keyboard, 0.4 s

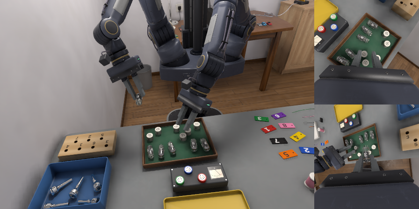R -105 353 522, 33 88 -35, -93 36 4, 21. L 40 469 477, -46 82 -34, -60 0 80, 30. Camera 537, -7 61 79, 99 11 0

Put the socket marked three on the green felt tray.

R> x10 L> d3 f6 s3 q2 l1
